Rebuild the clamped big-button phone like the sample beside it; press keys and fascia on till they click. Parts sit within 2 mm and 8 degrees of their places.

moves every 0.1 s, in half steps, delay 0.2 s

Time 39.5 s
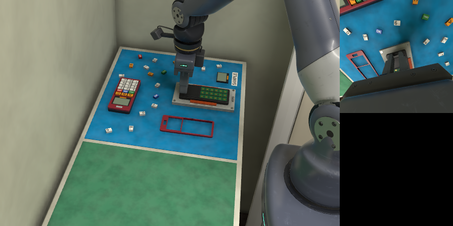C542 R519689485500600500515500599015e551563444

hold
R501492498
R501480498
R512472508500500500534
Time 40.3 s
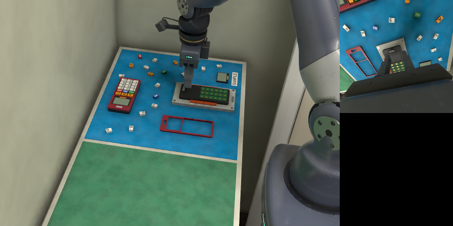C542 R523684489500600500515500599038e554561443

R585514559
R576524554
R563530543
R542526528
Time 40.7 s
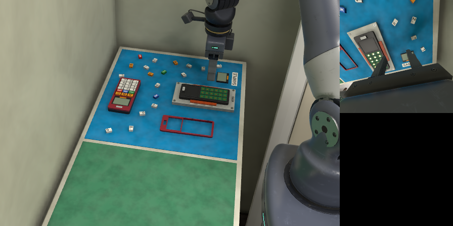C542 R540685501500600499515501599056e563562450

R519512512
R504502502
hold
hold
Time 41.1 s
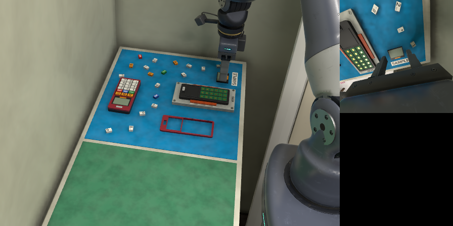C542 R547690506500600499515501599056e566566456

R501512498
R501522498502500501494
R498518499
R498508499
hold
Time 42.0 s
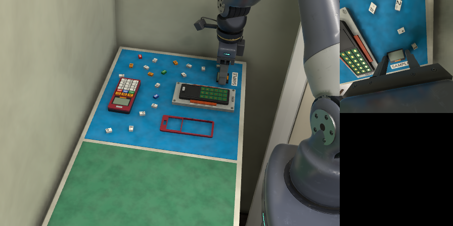C542 R547693506500600500515500599050e565567458

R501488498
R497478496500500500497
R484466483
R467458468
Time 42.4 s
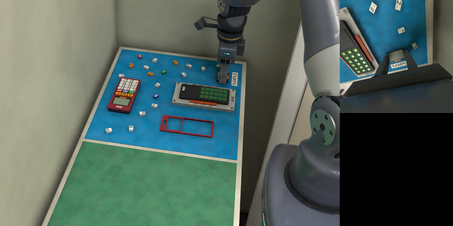C542 R547692506500600500515500599044e566567457

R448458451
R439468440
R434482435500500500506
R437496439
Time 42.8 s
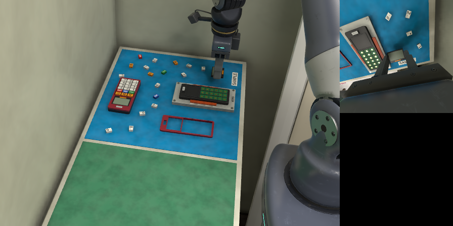C542 R541685500500600500515500599044e564561450

R446510448
R460520459
R479516476
hold
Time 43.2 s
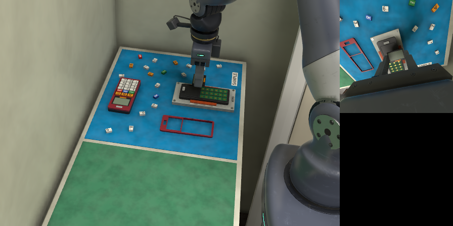C542 R527683487501600501515499599043e558559442

hold
hold
R500498500
hold
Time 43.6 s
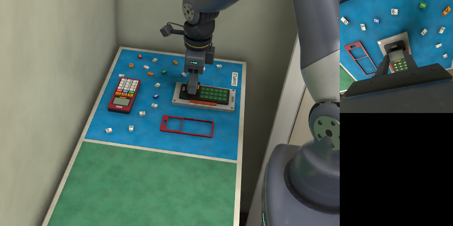C542 R525685484500600500515500599043e556560442

R499498502
hold
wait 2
R501510498
R501518498
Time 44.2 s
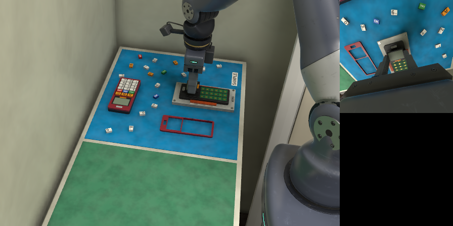C542 R524685484500600500515500599043e556560442

R501516498
R500510500
hold
hold
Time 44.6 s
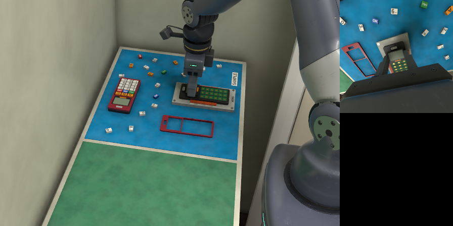C542 R524688484500600500515500599043e554561443

hold
R500500500499500502510
R500500500499500502507
hold
hold
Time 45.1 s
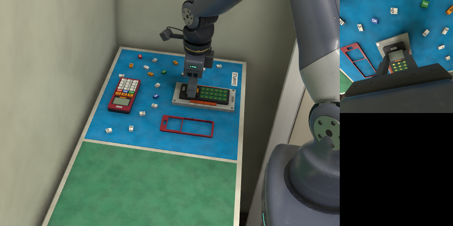C542 R524689484500600500515500599044e554562444

R501492498
R501480498
R497476514500494500476
R489482539500482500500
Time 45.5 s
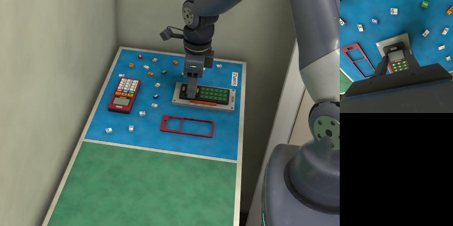C542 R524688484500600500515500599050e555561444

R481492569500468500500
R476500591501458498500
R471506606501452498500
R469512610500450500500
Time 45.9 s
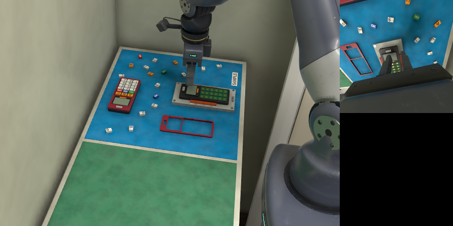C542 R522685492500600500503500600026e555563446

R475516597500454500500
R479520581502462501500
R485516551502476501500
R494506521502490501500
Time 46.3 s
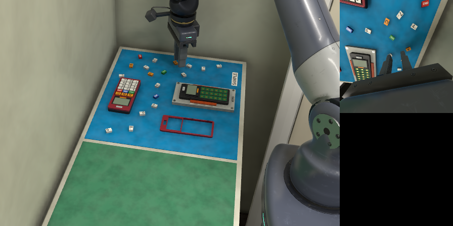C542 R515687515500600499467501594026e550576459

hold
hold
R502498496500500500500
hold
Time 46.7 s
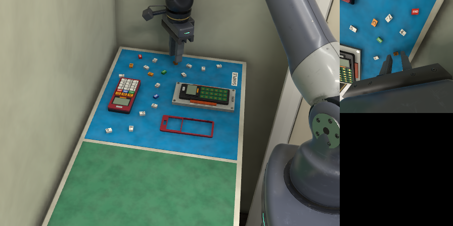C542 R513689522500600500457500590026e549581463

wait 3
R501500498
hold
hold
R501498498
hold
R501500498
R501510498
R501520498500500500494
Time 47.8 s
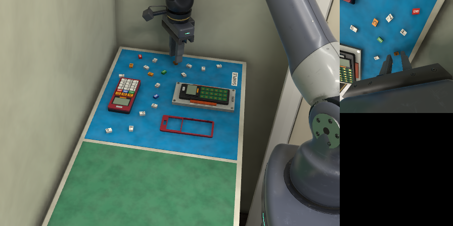C542 R513689522500600500457500590026e549581463

R501518498
R500508500500500500490
hold
R503498499502500501496
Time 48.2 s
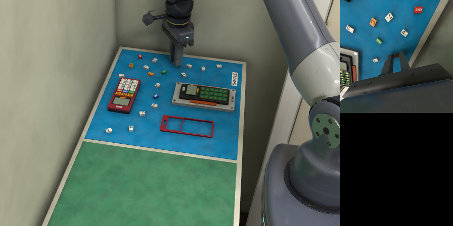C542 R514693522500600500457500590020e548583464

R503488499
R502478496500496500500
R505474485500476500500
R511478470500454500500
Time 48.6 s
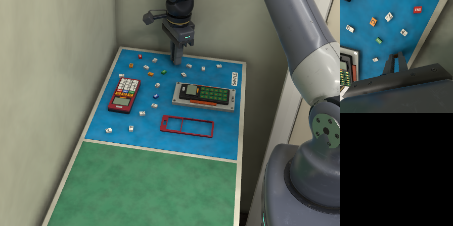C542 R514692522500600500457500590014e549582464

R517480457500430500500
R522482448498414499500
R524482445498408499500
R522484444500406500500
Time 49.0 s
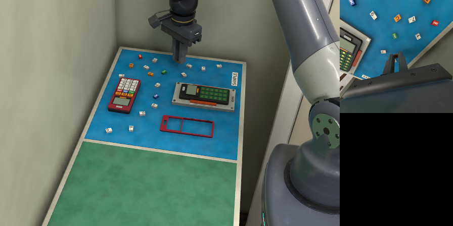C542 R516687516500600500430500572014e551576459

R522488444500404500500
R523490442501404498500
R522492444501406498500
R522494444500406500500
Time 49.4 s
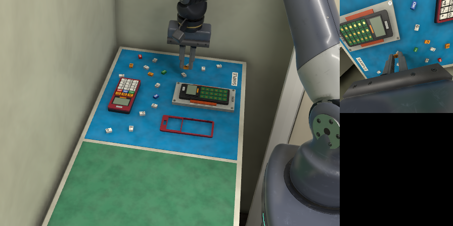C542 R520684504500600500401500510014e554568452

R523496446498406499500
R523498446501406498500
R522500444501406498500
R521504446500410500500
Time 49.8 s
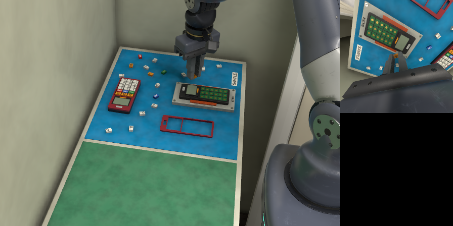C542 R526683491500600500423500436014e557561445

R518508455498422499500
R514508464498438499500
R508506479500466500500
hold
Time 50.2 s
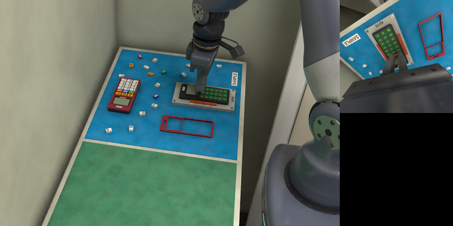C542 R530684481500600500470500405014e559557440

hold
hold
hold
hold
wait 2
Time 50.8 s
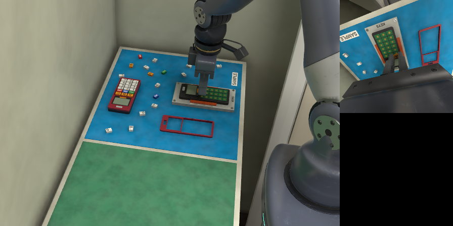C542 R531685479500600500484500401014e559557439

R502508501
R502516501
R501516498
R501508498500500500510
R500502500500500500505
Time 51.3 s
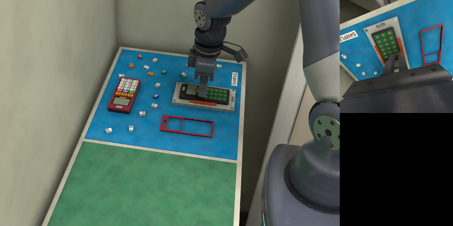C542 R531687479500600500484500401014e558558440

hold
hold
hold
R502492501
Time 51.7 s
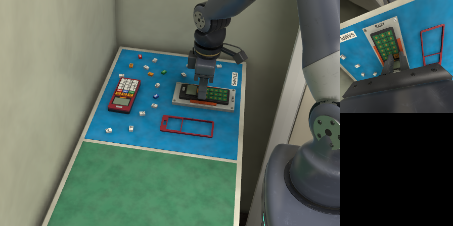C542 R531688479500600500484500401019e558558441

R503486504
R503492513
R503504520
R503518515
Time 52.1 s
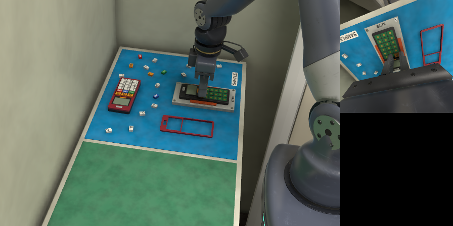C542 R531686480500600500484500401019e558558441

R502522505
R500520500
hold
hold
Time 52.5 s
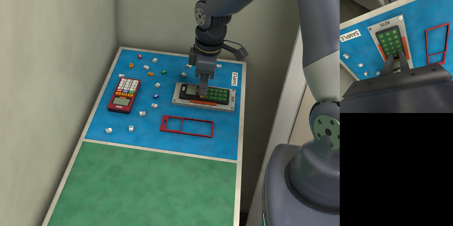C542 R531688482500600500484499401019e558559443

R500500500
R496486503503500499508
R478480516
R456484529502498501500
R432490546500496500500
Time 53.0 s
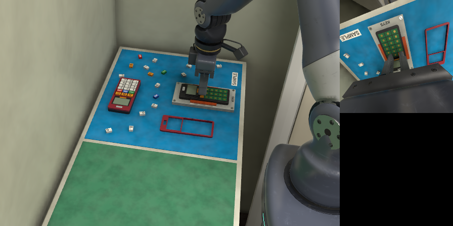C542 R531687483500600500484500401021e558559442

R418496555500496500500
R414500559500496500500
R411504560500496500500
R414506559500496500500
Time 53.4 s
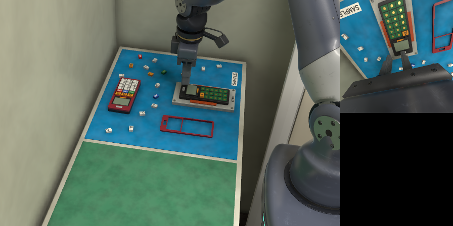C542 R518684492500600500486500401027e552564446

R412508558502496501500
R414510559502496501500
R415512558501494503500
R427514550
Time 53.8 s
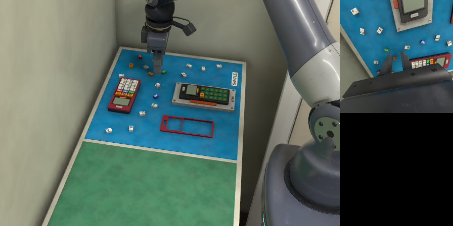C542 R499686505501600500489500401027e542576453

R445512537502498501500
R469508520
hold
hold
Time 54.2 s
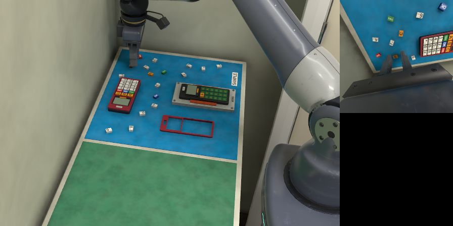C542 R484689514500600500492500400027e533592459

hold
hold
hold
R503496499
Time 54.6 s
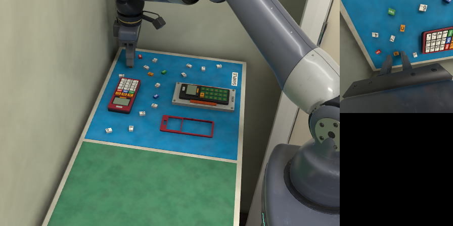C542 R481690516500600500492500400027e532594460

hold
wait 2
R503510499500498500500
R503522499500498500494
R503520499
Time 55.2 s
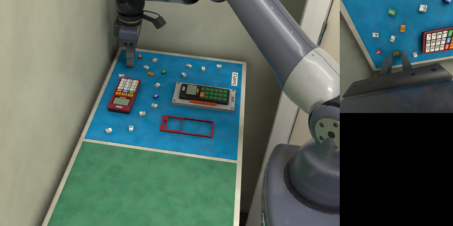C542 R481689516500600500492500400027e533594460

R501508498500500500491
hold
R501496498
R501488498499500502497
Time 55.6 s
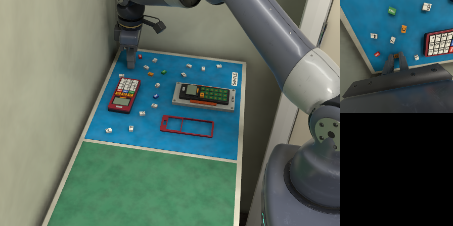C542 R482693516500600500493500400014e532595460

R504478497499504502497
R515476492500524500500
R527480482500546500500
R539482473500570500500
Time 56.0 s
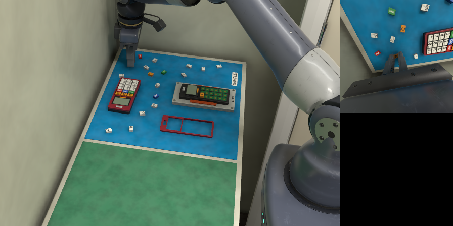C542 R482691516500600500492500400014e533594460

R548484468500586500500
R550486467500590500500
R551486465500592500500
R551488465500596500500
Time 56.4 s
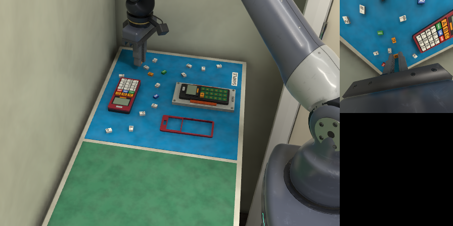C542 R488688512500600500454500411014e537584457

R551490465499596502500
R551490465499594502500
R551490465500594500500
R551494465498592499500
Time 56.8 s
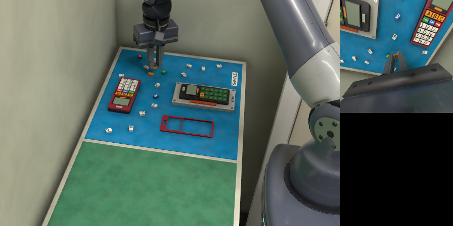C542 R500685504500600500405500469014e543575452

R551496465498594499500
R550496467500594500500
R551496465500594500500
R549498466500592500500
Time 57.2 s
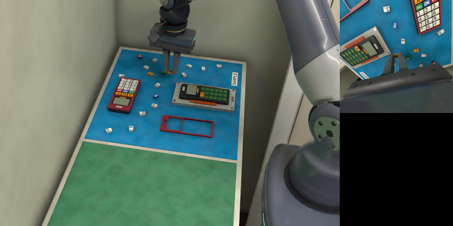C542 R511684497500600500407500538014e549567448

R549500466500594500500
R551500465500596500500
R550502467499590502500
R544506471499578502500
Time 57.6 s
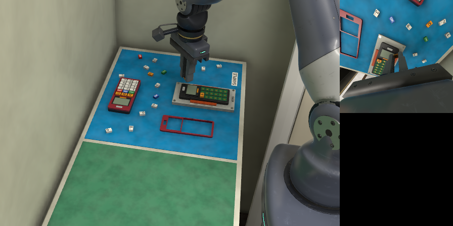C542 R522684490500600500454500589014e555561444

R531506478500560500500
R517504488501534498500
hold
hold
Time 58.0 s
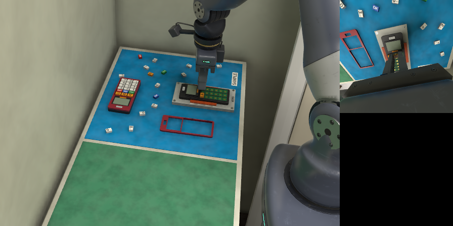C542 R531684483500600500511500599014e559558441

hold
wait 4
R498500499
hold
R501500498
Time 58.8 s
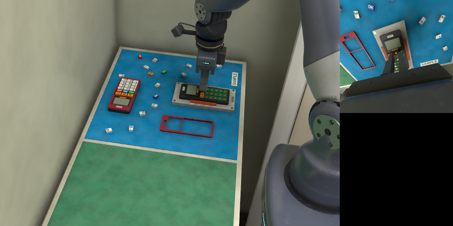C542 R531685483500600500515500599014e559558441

hold
R500504500499502502500
R500510500
R500512500500502500500
